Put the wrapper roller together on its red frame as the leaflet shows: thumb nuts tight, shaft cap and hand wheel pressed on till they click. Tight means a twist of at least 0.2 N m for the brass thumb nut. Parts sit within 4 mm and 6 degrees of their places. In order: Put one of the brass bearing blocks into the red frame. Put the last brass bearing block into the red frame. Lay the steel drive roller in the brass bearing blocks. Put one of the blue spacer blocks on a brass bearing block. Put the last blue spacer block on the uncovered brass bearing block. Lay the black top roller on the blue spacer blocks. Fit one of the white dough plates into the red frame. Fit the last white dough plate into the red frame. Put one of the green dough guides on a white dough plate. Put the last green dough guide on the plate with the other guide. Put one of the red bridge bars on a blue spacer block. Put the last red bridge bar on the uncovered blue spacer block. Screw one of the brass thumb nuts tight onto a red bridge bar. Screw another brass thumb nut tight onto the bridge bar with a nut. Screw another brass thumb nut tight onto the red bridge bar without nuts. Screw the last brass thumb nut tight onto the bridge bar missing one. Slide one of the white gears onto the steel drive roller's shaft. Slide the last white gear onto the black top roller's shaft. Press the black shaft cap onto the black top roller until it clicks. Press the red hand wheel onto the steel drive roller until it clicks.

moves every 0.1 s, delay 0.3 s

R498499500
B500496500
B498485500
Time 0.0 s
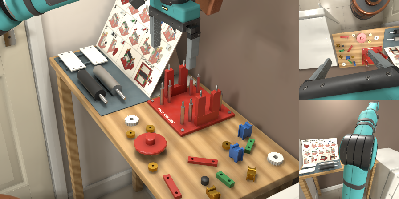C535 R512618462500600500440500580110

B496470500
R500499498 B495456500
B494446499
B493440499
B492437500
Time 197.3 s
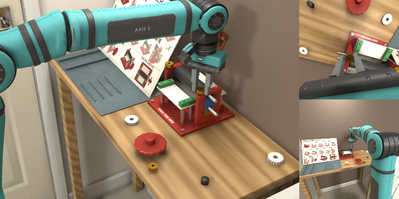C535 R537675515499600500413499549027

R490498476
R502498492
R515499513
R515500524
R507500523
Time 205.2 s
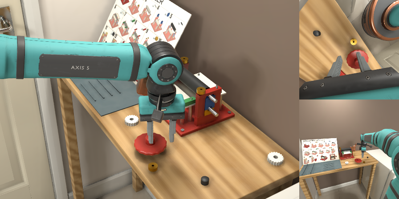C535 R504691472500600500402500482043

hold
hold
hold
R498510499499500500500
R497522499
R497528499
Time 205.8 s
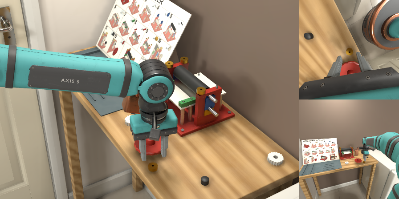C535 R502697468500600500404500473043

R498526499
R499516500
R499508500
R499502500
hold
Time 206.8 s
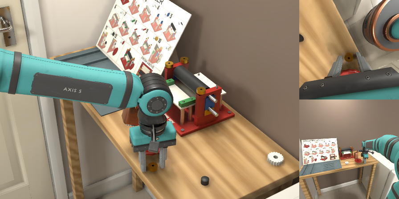C535 R501706468500600500404500473025

hold
R500485500
R502471502500498500500
R508455510500493500500
R516447519500487500500
R524445529500481500500
R530447535500477500500
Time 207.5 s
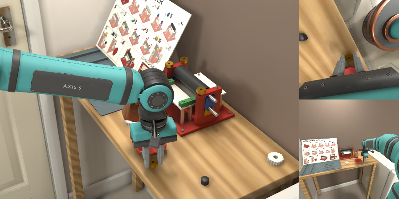C535 R502700469500600500404500472024

R533450539500474500500
R536452541500473500500
R537455543500471500500
R539459545500470500500
R541466548500468500500
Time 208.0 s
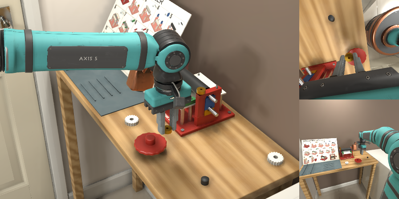C535 R514679482500600499417500444024

R544473550501467500500
R545483553501465500500
R546492553500464500500
R547499554500464500500
R545505552500465500500
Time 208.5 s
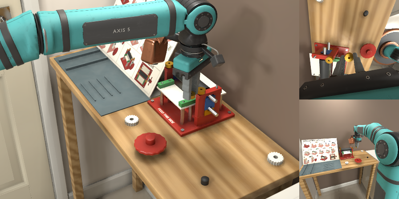C535 R530666501500600500448499415024

R535512541500473500500
R523519528501482500500
R511516514501491499500
hold
hold
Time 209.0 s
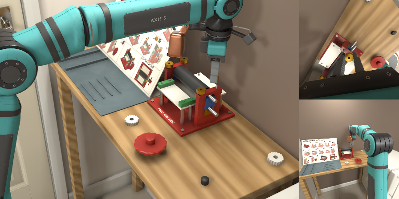C535 R546669519499600499488499401024

R499500500500499500500
hold
R499499500
hold
R499499500
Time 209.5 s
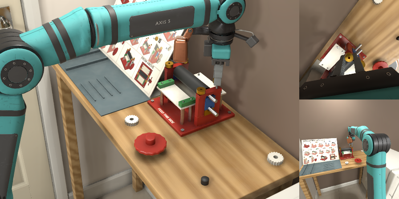C535 R548672521500600500492500400024

R499501500
R499503500
R499505500
R498505500
R498505499
R498504499
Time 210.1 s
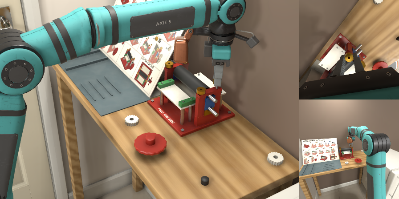C535 R548673521500600500492500400024

hold
R499500500
hold
hold
R499499500500501500510
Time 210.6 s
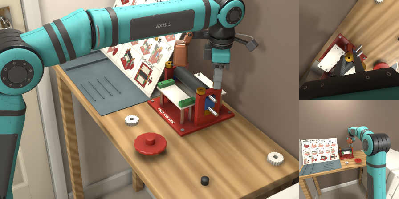C535 R548675521500600500492500400024

hold
R497499500
R493498500
R489498499
R487498497500500500492
R496499495
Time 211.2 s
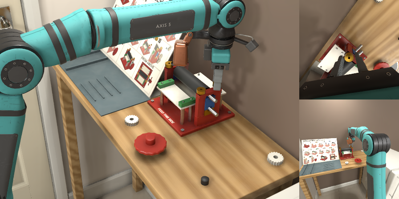C535 R547675521500600500491500400034

R515500494
R525499496
R523500502
R505500506
R481499508
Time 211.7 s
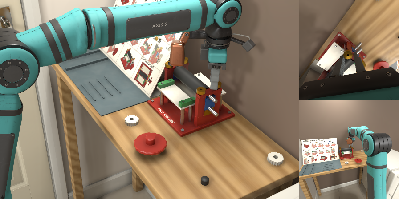C535 R548675520499600500492500400027

R471498504
R474498497
R493498494
R517500491
R528500496
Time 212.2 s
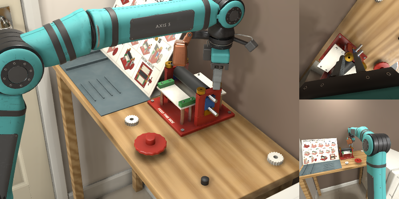C535 R545675521500600500491500400026

R524500502
R505499506
R481499508
R470498504
R473498498
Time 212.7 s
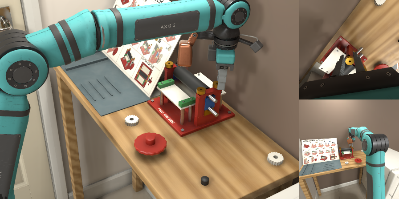C535 R551675521499600500491500400026

R493498494
R517499491
R528499496
R524499502
R505499506
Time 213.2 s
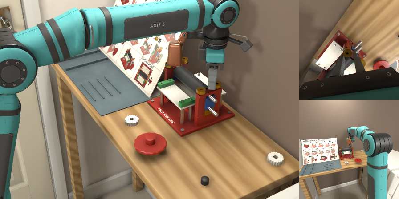C535 R545675520500600500492500400027

R481499508
R470498504
R473498498
R492498494
R517499491
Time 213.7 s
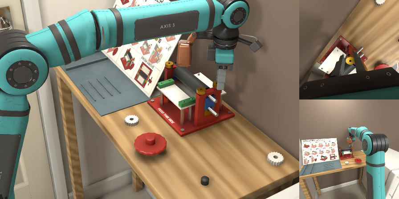C535 R547675521499600500491500400026

R528500496
R524500502
R505499506
R481498508
R470498504
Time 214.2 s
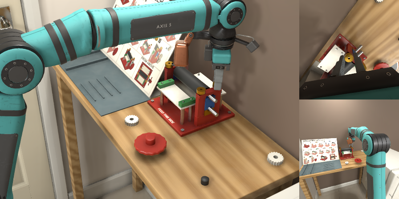C535 R550675520499600500491500400026

R473498498
R492498494
R517499491
R528499496
R525499502
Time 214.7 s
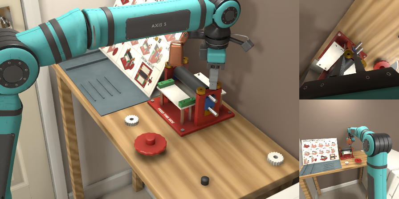C535 R544675521500600500491500400026

R505499506
R481499508
R470498504
R473498498
R492498493
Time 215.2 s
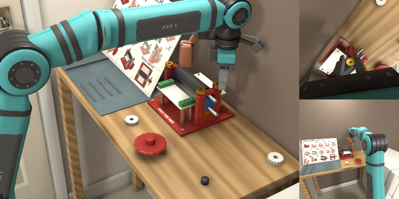C535 R550676521499600500491500400027

R517499491
R528500496
R524500502
R505499506
R480498508500500499500
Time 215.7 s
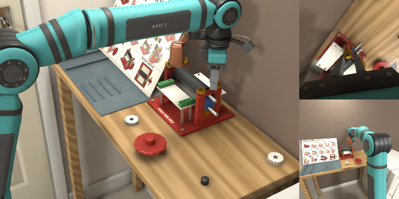C535 R548675520499600500492500400027

R470498504
R473498498
R493498494
R518499491
R528499496
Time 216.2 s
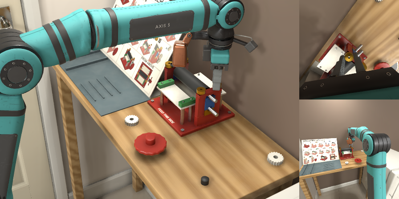C535 R545675521500600500491500400026

R524499502
R505499506
R481499508
R470499504
R473499498
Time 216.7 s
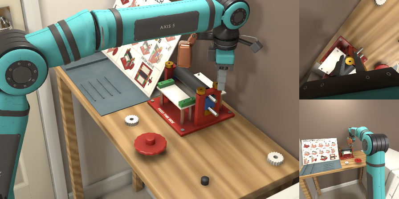C535 R551676521500600500491500400026

R492498494
R517499491
R528499495
R524499502
R505499506
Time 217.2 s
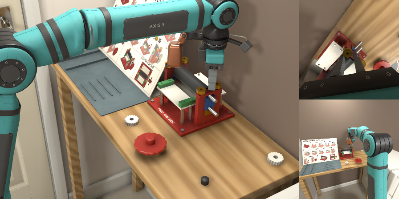C535 R545676520500600500492500400027

R481498508
R471498505
R474498502
R489498499
R505499497
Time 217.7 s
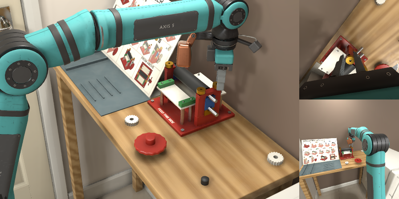C535 R547676521500600500491500400027

R513499497
hold
R505499499
hold
hold
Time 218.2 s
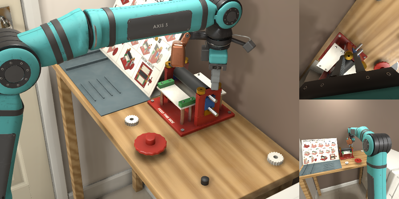C535 R547676521500600500491500400026

R499499500
R499499500500500500486
hold
hold
hold
R499499500500501500500
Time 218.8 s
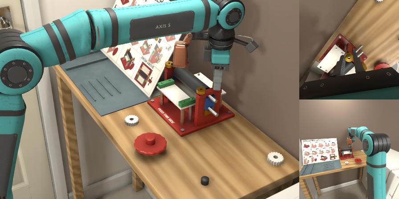C535 R548676521500600500491500400024

R499499500500507500500
R499499500500514500500
R499499500500520500500
R499499500500522500500
R499499500500523500500
R499499500500524500500
R499499500500524500500
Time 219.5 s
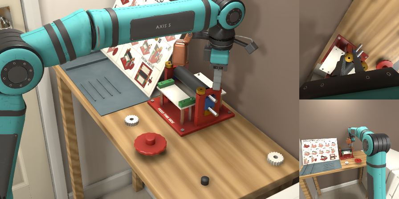C535 R548676521500600500477500403023

R499499500500524500500
R499499500500524499500
R499499500500524499500
R498499500500520499500
R498499500500515500500
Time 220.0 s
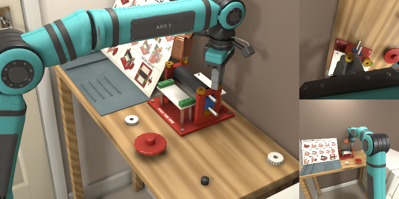C535 R548676521499600500448500415023

R499499500500500500500
hold
hold
hold
hold
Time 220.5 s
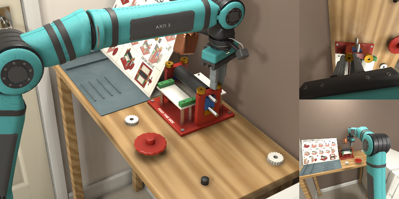C535 R548676521500600500433500426023

R499498500500501500500
R499498500500503500500
hold
hold
hold
hold
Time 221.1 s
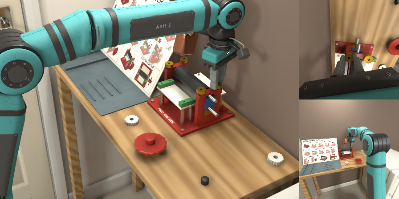C535 R548676521500600500434500425023

R499498500500502500510
hold
hold
R499499500
hold
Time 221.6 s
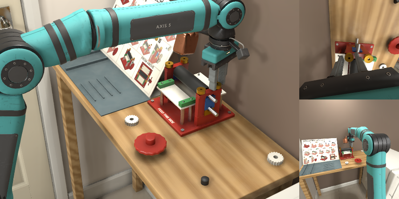C535 R548676521500600500432500426033

hold
R499485500
R495474499500500499503
R479473497499502497500
R458483494497504496507
R442496493495506494500
R433504491493507493503
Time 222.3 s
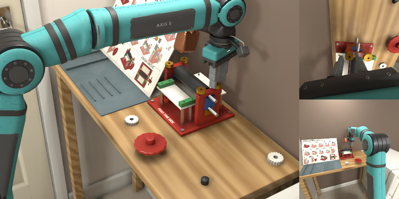C535 R547671521500600500432500427036

R431511492492507493500
R431515493492508493504
R431519495492508493500
R433523497492509493505
R435528500491509493500
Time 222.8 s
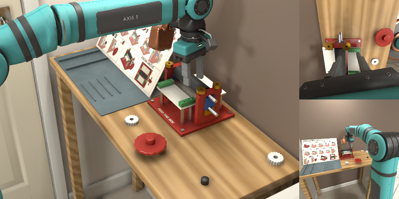C535 R525671518508599492426500433047

R439533503491509493504
R442538506490509494500
R446541508491509494500
R458540507492508495500
R471536505
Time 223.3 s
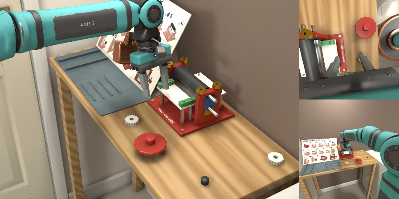C535 R500682517517596478419501442056

R484524502
R493513500499501500500
hold
hold
hold
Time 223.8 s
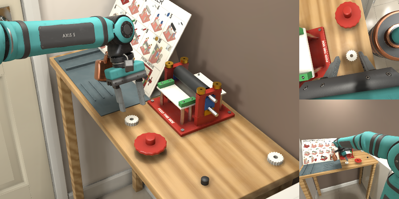C535 R486696520520593468414501449056

hold
hold
hold
hold
R500499498
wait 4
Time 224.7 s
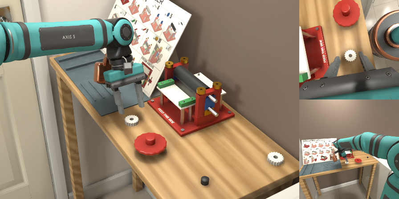C535 R486697519519593468414500449056

R498511500
R497522501
R497529501
R498526500
R499517499
hold
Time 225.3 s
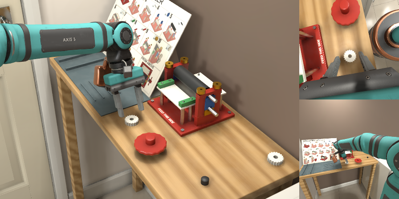C535 R486702520519593468414500449056

hold
hold
R499499499500501500471
hold
hold
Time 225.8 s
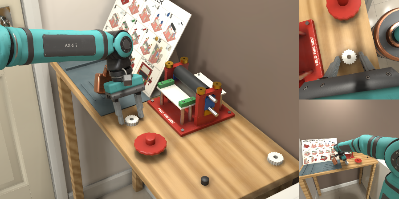C535 R485706520519593468414500449056

hold
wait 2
R501487498502499501500
R504476495505500503500
R511471487513500508500
R519475478521500512500
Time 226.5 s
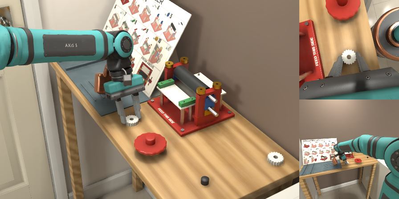C535 R485706519519593468414500450039

R527482472527500516500
R531486470530500517500
R535488472531500517500
R537489473531500517500
R542489475531500516500
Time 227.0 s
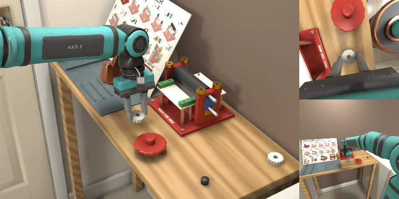C535 R493697512503600494414499449039

R546490477531500517500
R551490480531501517500
R555492482531500518500
R559494486530500517500
R562496489529500516500
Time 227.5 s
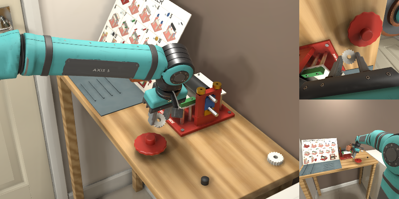C535 R509694503479591535414500449039

R564498492528500516500
R565499495527500516500
R565499498527500516500
R560499504526500515500
R540498513521500512500
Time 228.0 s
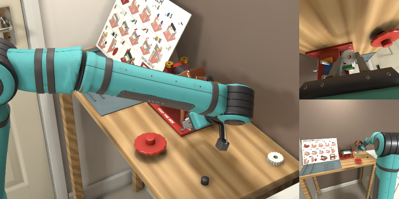C535 R534692498461564567414500449039

R517499522514500508500
R501498521
hold
hold
hold
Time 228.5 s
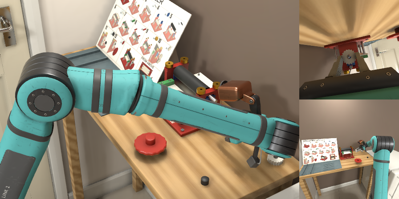C535 R549692503453538580414500450039

hold
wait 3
R498498502
hold
hold
hold
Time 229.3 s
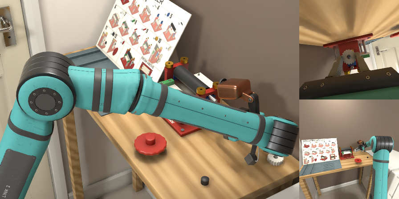C535 R549692504453537580414500450039

hold
R498499501
R497498503
R496498505
R495498506
R495498506
R495498506
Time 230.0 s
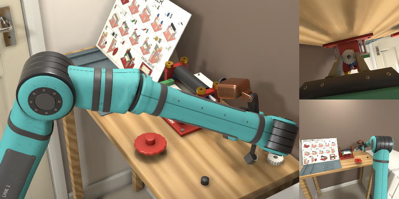C535 R549692505453537580414500450039

R495498507
R495498507
R495498507
R495498507
R495498507
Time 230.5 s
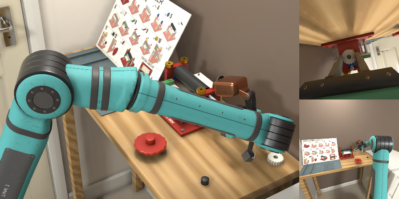C535 R547692507453538580414500450039

R495499507
R495499507
R495498507
R495498506
R495498506
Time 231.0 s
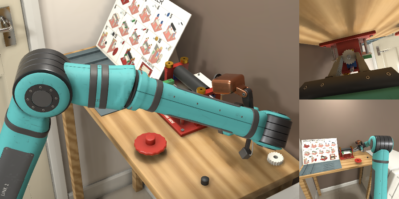C535 R546692510453538580414500450039

R495499506
R495499506
R496499505
R497498504
R497498502500500500510
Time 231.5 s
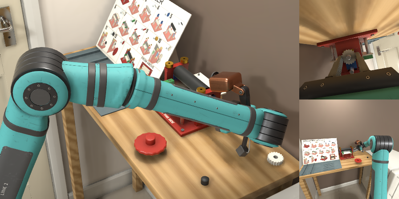C535 R544692512453537580414500450039

R498498501500500500505
hold
hold
hold
hold
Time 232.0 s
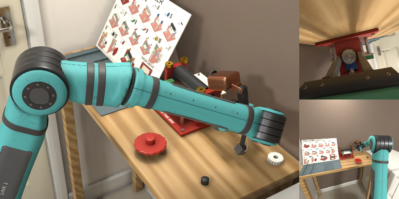C535 R544691513453537580414500450049

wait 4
R505499489
R511499477498499499503
R517500466492497495500
R518501461483494490500
R516502463477491485500
